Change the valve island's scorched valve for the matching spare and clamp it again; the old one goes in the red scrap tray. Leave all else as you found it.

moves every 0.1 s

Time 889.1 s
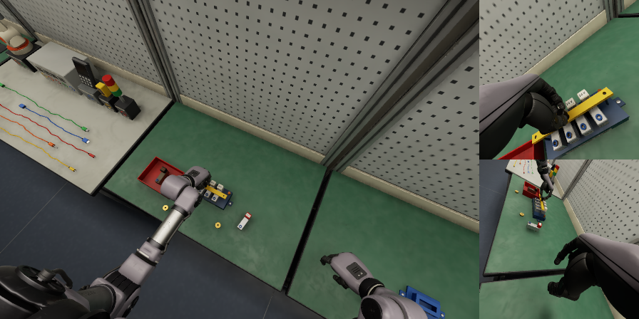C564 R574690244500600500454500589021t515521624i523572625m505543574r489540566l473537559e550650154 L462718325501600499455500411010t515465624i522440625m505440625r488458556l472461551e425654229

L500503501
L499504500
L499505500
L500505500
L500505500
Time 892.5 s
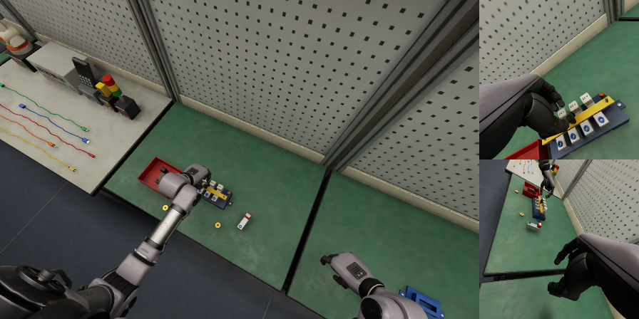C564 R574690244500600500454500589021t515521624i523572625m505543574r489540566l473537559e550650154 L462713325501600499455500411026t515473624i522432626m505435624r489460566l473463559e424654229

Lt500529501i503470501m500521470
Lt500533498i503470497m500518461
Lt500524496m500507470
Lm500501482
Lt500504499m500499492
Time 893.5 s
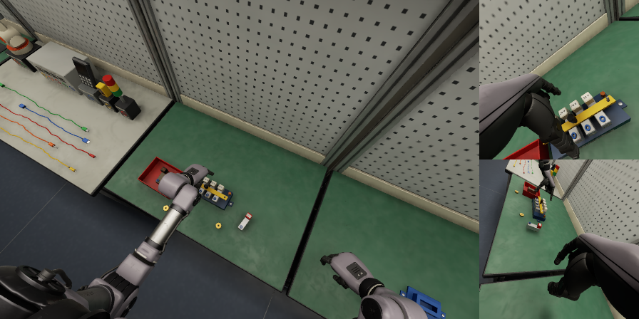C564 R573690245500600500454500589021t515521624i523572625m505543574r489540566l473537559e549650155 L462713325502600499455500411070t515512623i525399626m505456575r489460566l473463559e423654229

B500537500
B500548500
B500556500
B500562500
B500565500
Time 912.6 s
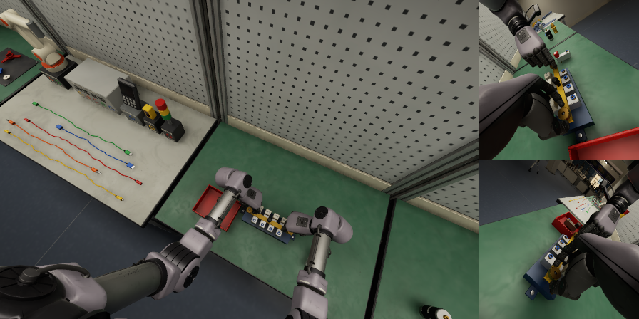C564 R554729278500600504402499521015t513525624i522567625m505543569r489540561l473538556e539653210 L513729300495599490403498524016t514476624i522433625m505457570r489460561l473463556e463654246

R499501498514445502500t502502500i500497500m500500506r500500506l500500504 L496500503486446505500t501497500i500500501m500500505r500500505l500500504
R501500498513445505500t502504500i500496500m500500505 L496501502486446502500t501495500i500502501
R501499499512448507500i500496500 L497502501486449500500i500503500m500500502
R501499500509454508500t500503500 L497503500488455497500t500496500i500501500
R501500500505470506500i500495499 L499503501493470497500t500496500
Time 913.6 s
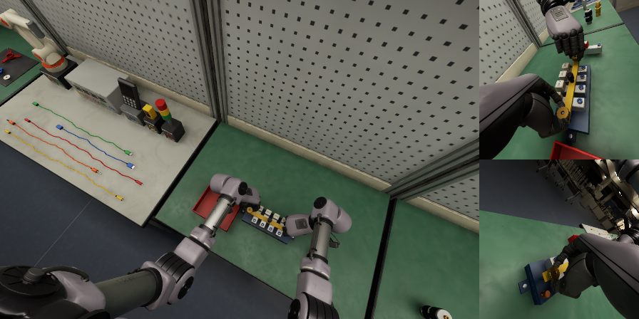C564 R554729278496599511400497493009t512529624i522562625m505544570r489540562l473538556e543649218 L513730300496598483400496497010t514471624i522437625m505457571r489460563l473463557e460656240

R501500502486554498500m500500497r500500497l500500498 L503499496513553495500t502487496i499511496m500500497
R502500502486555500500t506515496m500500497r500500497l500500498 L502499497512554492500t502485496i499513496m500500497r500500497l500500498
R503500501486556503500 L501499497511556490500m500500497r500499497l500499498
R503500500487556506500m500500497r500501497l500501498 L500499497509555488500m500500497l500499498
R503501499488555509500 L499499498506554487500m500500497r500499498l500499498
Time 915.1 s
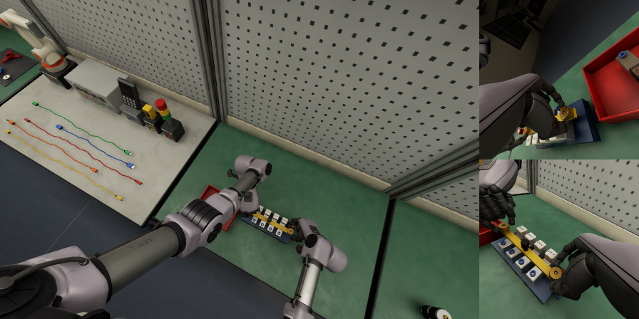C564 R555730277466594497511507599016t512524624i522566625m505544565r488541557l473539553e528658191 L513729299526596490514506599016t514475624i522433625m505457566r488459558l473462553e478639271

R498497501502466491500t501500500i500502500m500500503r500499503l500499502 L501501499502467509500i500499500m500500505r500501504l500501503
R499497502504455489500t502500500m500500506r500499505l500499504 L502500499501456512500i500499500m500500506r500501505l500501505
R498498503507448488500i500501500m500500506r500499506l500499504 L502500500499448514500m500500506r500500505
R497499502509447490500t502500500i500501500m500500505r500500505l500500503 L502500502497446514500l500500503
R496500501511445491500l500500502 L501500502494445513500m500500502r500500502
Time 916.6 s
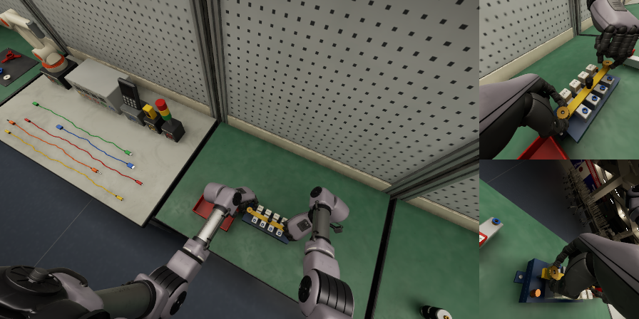C564 R553729278480596517420493441011t515527624i522564625m505543574r489540566l473538559e548641231 L512730300512595470417493445012t515472624i522435626m505457574r489460566l473462559e456657232

R500500500491543492500t501515497i499486495r500500497 L505499499511543502500t502488497i499514496m500500497r500500497l500500497
R499500502488551492500m500500497r500500497l500500497 L504499498514551501500m500500497r500500497
R500500502486554495500t504515496i499486495m500500497r500500497 L504499497514553499500t501486496i499512496m500500497r500500497l500500498
R500500502486555497500m500500497r500500497l500500498 L503499497514554496500i499512496m500500497r500500497l500500498
R501500502486556500500m500500497r500500497l500500498 L502499497513555493500m500500497r500500497l500500498
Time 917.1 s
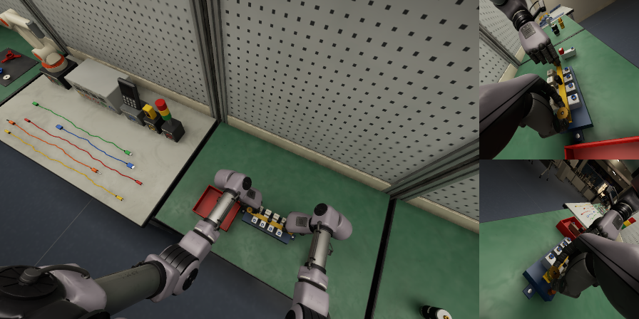C564 R554729279500600501405500530009t512529624i522562625m505543569r489540561l473538555e540652213 L513730300496600494406498533010t515471624i522437625m505457569r489459561l473462555e462655245

R502500501487554503500m500500497r500501497l500500498 L500499497511553491500t501486496m500500497r500499497l500500498
R503500500487555506500 L500499498508554489500m500500497r500499497l500499498
R503501499488556509500t506515496m500500497r500501497l500501498 L499499498506554487500
R503501498490556511500 L499499499504555486500m500500497r500499498l500499498
R503501497492554512500t505511498i499490497l500500499 L499499500502553486500t500490497i499509497m500500499
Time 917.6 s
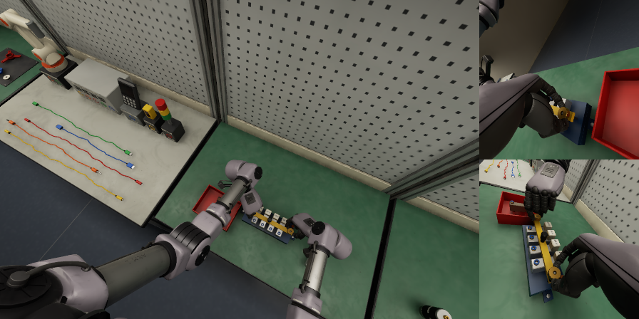C564 R556730278479597488472505596009t512529624i522562625m505544564r488541557l473538553e534656200 L513730299518598501476503597010t515471624i522437625m505457564r488458557l473461552e470649258

R502501497495548512500t502503499i500497499m500500501r500500501l500499501 L499499501499547487500t500497499i500503499m500500501r500500501l500500501
R500500497498536509500t500499500i500500499m500500502r500500502 L500499501498534491500t500501500i500499500
R499499498500506502500i500500499 L501499500499505499500
R498498500502476494500t500499500i500500499 L502500499501476507500t500501500
R498497502505457489500t500499500i500499500 L502501498501457512500t500502500i500500499
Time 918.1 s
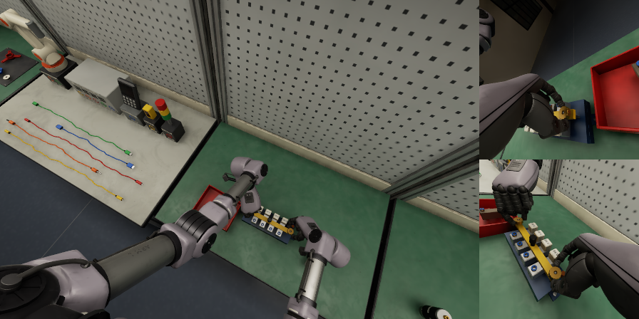C564 R555729278474596491486506599012t512527624i522565625m505544566r488541558l473537554e530657194 L514730299521598498489505599013t515473624i522435625m505457566r488458558l473461553e474644265

R497497502507449488500t500497500i500501500 L502500499499449514500t500503500i500498500
R497499502509446489500 L501500501496446514500
R496500501511446491500i500501500 L501500502494446513500
R496500500513445493500 L500500503492446512500m500500503r500501503l500501502
R497501499514445496500t501500500i500501500m500500504r500499503l500500503 L499500503490446510500i500499500m500500506r500501505l500501504
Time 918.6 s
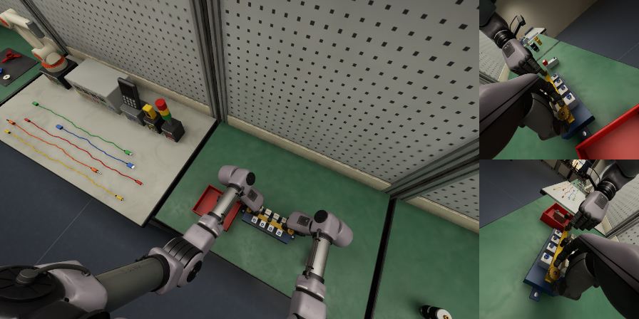C564 R554729278499600498410500544015t512525624i522566625m505544566r488541558l473537554e537654207 L513730300497600497412499547016t515475624i522433625m505457567r488459560l473462555e465653249

R498501498514446499500t502500500i500502500m500500506r500499505l500500504 L498500503488446508500m500500506r500501505l500501504
R499500498515445502500t503502501i500500501m500500507r500499507l500500505 L497500502486445505500t500498500i500501500m500500506r500501505l500500504
R500500498514446505500t502504501i500498501 L496501502486446502500t500496500i499504500m500500503
R501500499512447507500t501505500i499497500 L496502502486447500500r500500502
R502500499510454507500t501501500i500494500 L497503501488454498500t500496500i500499500
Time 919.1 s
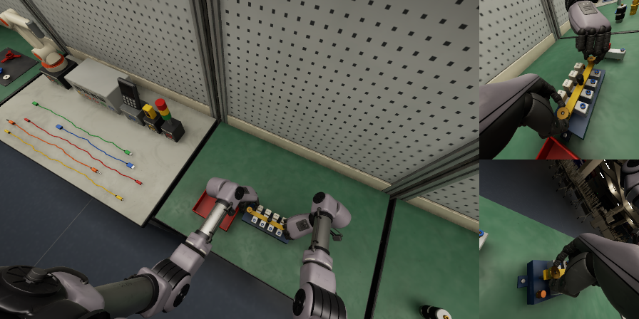C564 R554730278486598517410495457012t515527625i522566626m505543574r489540566l473537559e545646224 L512730300505596473408494461012t515472624i522434626m505457574r489460566l473462559e457657236

R501500500507465507500 L498503501491465497500t500497500i500499500
R500500500501491502500t500504499i500497499 L500502499498491499500t501496499i500505499
R500499501496520495500t500512497i499494497m500500498r500500498l500500499 L504500499505521502500t501491498i499512497m500500497r500500497l500500498
R499500500491541492500t501516496i499486495m500500497r500500497l500500497 L505500499511541502500t502486496i499515495
R499500501489550492500t503516496i499486495m500500497r500500497 L505499498513550501500t501487496i499511496m500500497r500500497l500500497
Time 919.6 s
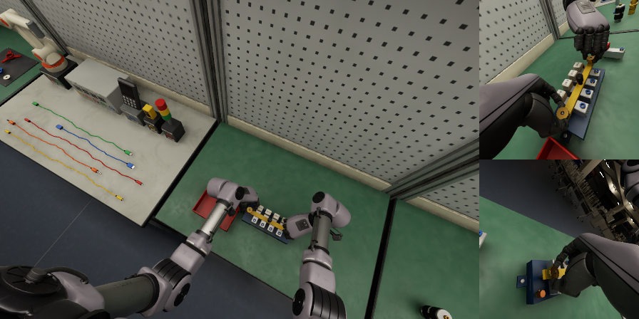C564 R554729278490598515406495466008t513530624i522563625m505543572r489540564l473537557e545646224 L513730300502597475404495471010t514471624i522437625m505457571r489460563l473462558e458657237

R500500501487555494500i499486495m500500497r500500497l500500497 L504499497514554499500t501492498i499505499m500500497r500500497
R500500501486556497500m500500497r500500497l500500498 L503499497514554496500t501490497i499506498m500500497l500500498
R501500501485555500500t506516495m500500497r500500497l500500498 L502499497513554493500t502488497i500508498m500500497r500500497l500500498
R502500501485556503500m500500497r500500497l500500498 L501499496512555491500t501487497i499510497m500500497r500499497l500500498
R502500500486556506500 L500499497510555489500t501486496i499512496m500500497l500499498
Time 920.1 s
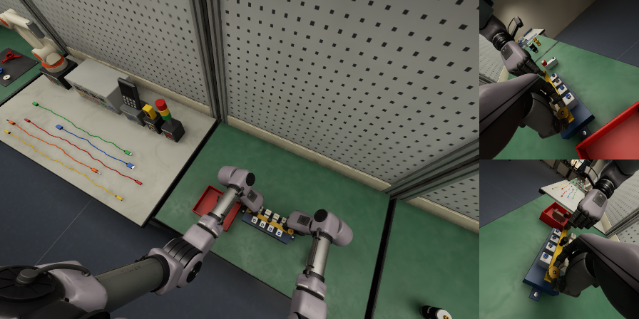C564 R555730279496600493421502561008t512530624i522562625m505544567r489540559l473537554e538654208 L513730300501600501423500564010t515471624i522437625m505457567r488459559l473462554e465653249

R502501499488555508500m500500497r500501497l500501498 L499500498507553488500t501485496i499513496m500500497r500499498l500499498
R502501498490555510500 L499500499504554487500i499512496r500499498l500499498
R502501497492555512500t506513497i499489497m500500498 L499499499502554486500t501488497i499510497m500499499
R501501497495549512500t503505499i500496499m500500501r500500501 L499499500499548487500t501496499i500504499m500500501r500500501l500500501
R500501497497541511500t500499500i500500499m500500502r500499502l500499501 L499500501497540489500t500501500i500499500
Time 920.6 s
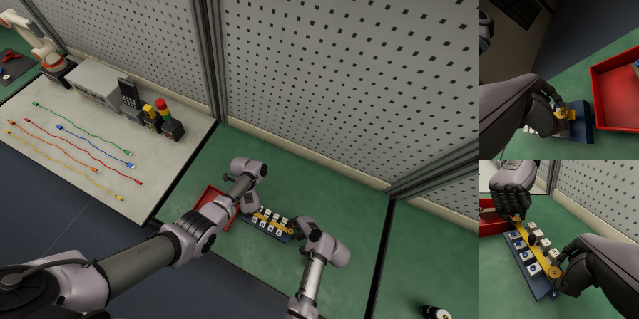C564 R556730278469595493501507600009t511529624i522564625m505544565r488541557l473538552e531657195 L513730299525597493505505600011t515472624i522436625m505456565r488458557l473461553e474644265

R499500498499526507500i500500499 L500499500498526494500
R499500499500511503500t501499500i500500499 Lt499501500
Rt501499500i500501500 L499500499500502500500i500500499
Rt501498500i500502500 Lt500502500i500498500
Rt500497500i500503501
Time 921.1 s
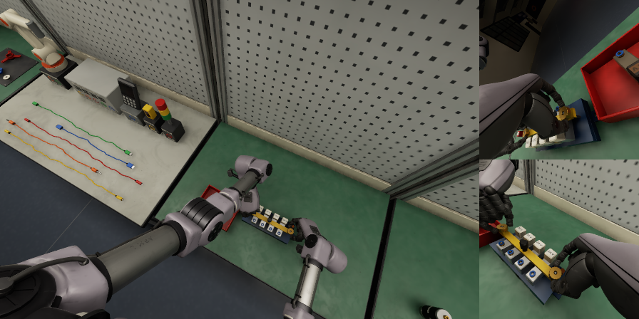C564 R555730277464593498516508598013t512526624i522566625m505544566r489540559l473537553e528658191 L513730299527595488521506598015t515474624i522434625m505457565r488458558l473461554e478638271

R499500500500498499500t500498500 L500500500500498501500i500499500
R499499501501486496500t502498500m500500503r500500503l500500503 L501500500501486504500t500501500i500499500m500500503r500501503l500501502
R499497501502471492500m500500505r500500505l500500504 L501500499501470508500m500500506r500501505l500501504
R499497501504458489500t503499500m500500506r500500505l500500504 L501501498501457511500i500499500m500500506r500501505l500501504
R497498501506451488500i500501500r500500504l500500503 L502500500500451513500m500500505r500501504l500500503
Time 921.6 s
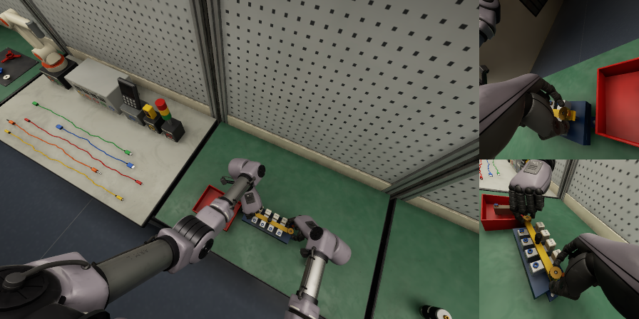C564 R555729277479597489471505596017t514524624i522568626m505543572r489540564l473537557e531657196 L513730299517599501473504596016t515475624i522432625m505457571r489460563l473462558e472646262

R497499502509447489500l500500502 L502500501497448513500i500499500r500500503l500500502
R496500502511445491500m500500501r500500502 L501500502494446513500m500500502r500500502
R496500500512445493500m500500501l500500501 L500500503492446512500
R497500499513446495500 L499499504490446510500
R498501499514446498500 L498499503488446508500
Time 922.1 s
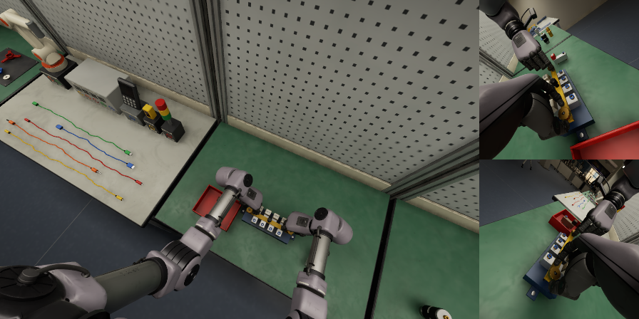C564 R554729278500600502404499528017t515524624i522569626m505543574r489540566l473537559e538654209 L513729300496600492405499531017t515475624i522432625m505457574r489460566l473462559e463654247

R499501498514447501500t500501500i500499500 L497500502487447506500t500499500
R500500498514446505500t500504500i499495500 L497501502486446503500t501495500i500503500
R501500498513446507500 L497502501486446500500
R502500499510453507500t500504500i499495500 L497503501488454498500t500496500i500503500
R501500500507461507500t500498500i499495500 L498504500490462497500t500501500i500499500
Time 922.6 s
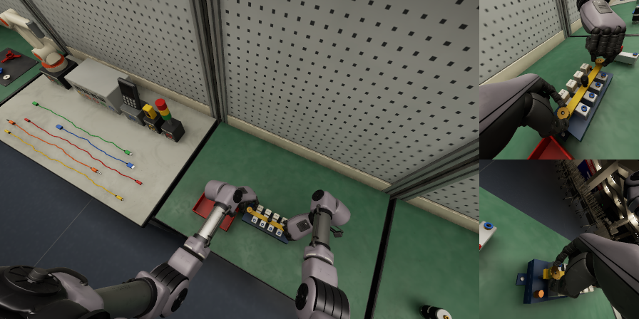C564 R554730278479596517420494441012t515526624i522564626m505543574r489540566l473537559e547644227 L512730300512595470417493445012t515472624i522434625m505457574r489460566l473462559e456657234

R501500500502483503500t501503500i500496499 L500503500496483498500t501495499i500504499m500500499
R501499500498511497500t501509498i499491497m500500498r500500498l500500498 L502501500503511501500t501489497i499510497m500500497r500500497l500500498
R500500500494533493500t501515496i499485494m500500497r500500497l500500497 L504500499508533503500
R499500501490546492500t502514496i499485494m500500497r500500497 L505499499512546502500m500500497r500500497l500500497
R500500501488552493500t504515496i499485495m500500497r500500497l500500498 L505499498514551500500t501488497i499510497m500500497r500500497
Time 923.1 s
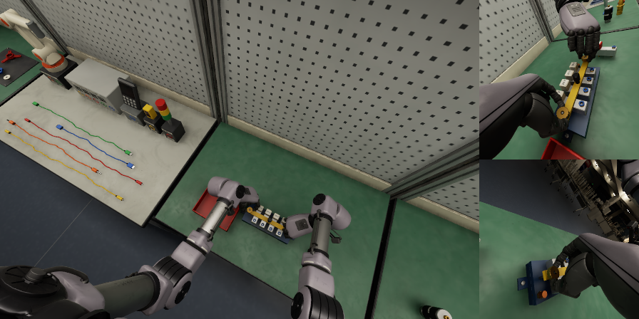C564 R554730278493599514403496476009t513529624i522562625m505544571r489540563l473537557e544647222 L513730300500598478402496480010t515471624i522436624m505457570r489460562l473462556e458657238

R501499502486556495500m500500497r500500497l500500498 L504499497515555498500t502486496i499511497m500500497l500500498
R501499501486556499500t505515496m500500497r500500497l500500498 L503499497514555495500m500500497r500500497l500500498
R502500501486555501500m500500497r500500497l500500498 L502499497512554492500m500500497r500499497l500500498
R503500500486555504500 L501499497510554490500m500500497l500499498
R503500500487555507500m500500497r500501497l500501498 L500499497508554488500
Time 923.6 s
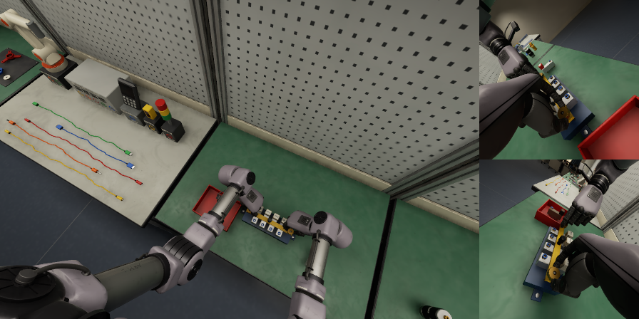C564 R555730279495599491427502568009t512528624i522562625m505544566r489540559l473537554e537654207 L513730300504600502428501570010t515471624i522436625m505457565r488459558l473462553e465653250

R503501498489556509500 L499500498506555487500m500499498r500499498l500499498
R503501497491556511500 L498500499503555486500
R502501496493552512500t504509498i499492497 L499500499500551487500t500492498i499507498r500500499
R501501496496545512500t501501500i500499500m500500501r500500501l500500501 L499500500498544488500t500499500i500501500m500501501r500501501l500500501
R500500496499529508500t500499500i500500499 L499499500498528493500t500501500i500499500
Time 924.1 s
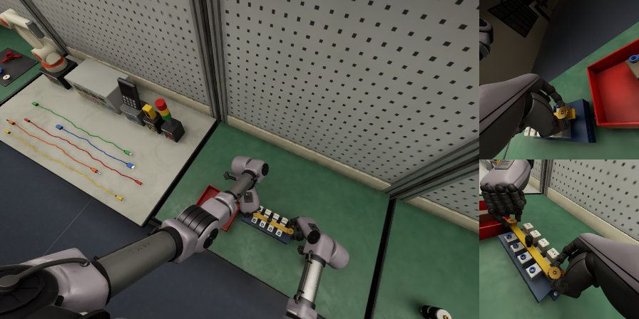C564 R556730278467594495506507600010t511528624i522564626m505544565r488541557l473538553e530657194 L513730299526596491509506599011t515471624i522435625m505456564r488459557l473461552e475642268

R498498498500498500500t501499500i500500499 L500499499500498501500t500501500
R497497500502471492500t501499500 L501500498501472508500t500501500
R497497502505455489500t500498500i500499500 L501501498501455512500t500502500i500500499
R497498502507449489500t500495500i500502500 L502500500499449514500t500502500i500499500
R497499501510446489500t500496500i500503500 L502500501496446514500
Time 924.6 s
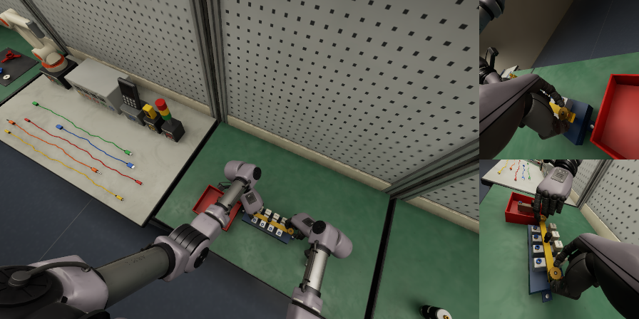C564 R555729278488599489446503584016t512524624i522566625m505544565r488541558l473538553e534656200 L514730300509600503448502585014t515474624i522434625m505457565r488459557l473461553e469649257

R497500501512446491500t500499500 L501500502493446513500
R497501500513446494500t501500500i500502500m500500502r500499502l500499501 L499500502491447511500t500501500m500500504r500500503l500501503
R497501499514446497500t502501500m500500505r500499505l500499504 L499499503490446509500i500499500m500500506r500501506l500501504
R498500498514445500500m500500506r500499506l500499504 L498499504488445507500t500501500m500500506r500501506l500501505
R499500498514446502500t502503500i500498500m500500506r500500506l500500505 L497500502486446504500t500497500i500501500m500499506r500500505l500501504
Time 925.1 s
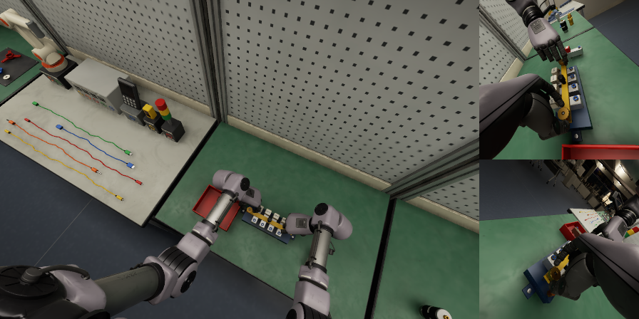C564 R554730278497600509400497501017t514524624i522569625m505543571r489540563l473537557e540652213 L513729300496599485400497503016t515475624i522432625m505457571r489460564l473462558e461655244

R501500499514445505500t501504500i499496500m500500504 L496501502485446502500t500495500i500503500r500500503
R501500499512450507500t501504500i500496500 L497502501486450500500l500500501
R502499499509457507500t501499500i500496500 L498504501489457498500t500496500i500499500
R501500500505468506500t500498500i499495500 L498504501493469497500t501499500i500501500
R500500500500494501500t500503499i500497499l500500499 L500502500499494499500t501492498i499507498m500500498r500500499l500500499
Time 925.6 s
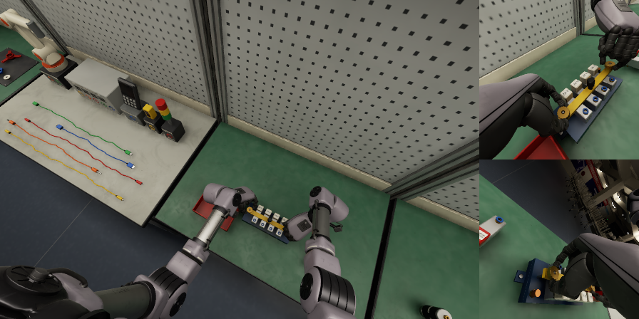C564 R553729278475596516427493432013t515525624i522564626m505543574r489540566l473537560e549640232 L512730300516594469423492436012t515471624i522434625m505456574r489460566l473463559e456657232

R501499501496520496500t500509498i499493497m500500497r500500498l500500498 L504500499505520502500t502487496i499513496m500500497r500500497l500500497
R499501499492539493500t501511498i499490496r500500497l500500497 L505500498510538502500t502484495i499513496m500500497
R500500501489549492500t502511498i499491497m500500497r500500497 L505499498513549501500i499513496m500500497r500500497l500500497
R500500501487554494500t503512498i499489497m500500497r500500497l500500498 L505499497514554499500m500500497r500500497
R500500502486555496500t504513497i499488496m500500497r500500497l500500498 L504499497514555497500m500500497l500500498
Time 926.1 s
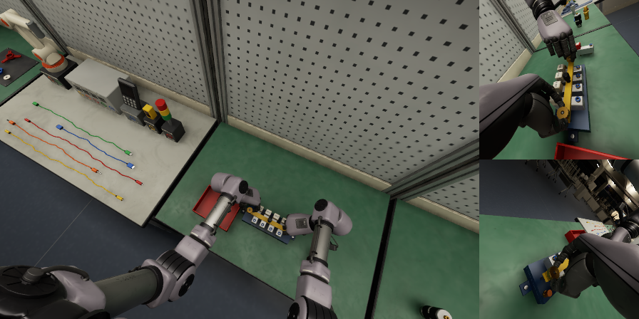C564 R554730278498600509400497503009t513529624i522563625m505544569r489540562l473537556e542650217 L513730300496599486400497507010t514470624i522436625m505456569r489460561l473463555e460656242

R501500501486555499500t504514496i499487495m500500497r500500497l500500498 L503499496513554494500m500500497r500500497l500500498
R501501501486556502500m500500497r500500497l500500498 L501499496512555491500
R502501500486556506500t505514496m500500497r500501497l500501498 L500499497509554489500m500500497r500499497l500499498
R503501499488555508500 L499499497507554488500
R503501498490556510500i499488496m500500497r500501498l500501498 L499500498505555486500m500500497
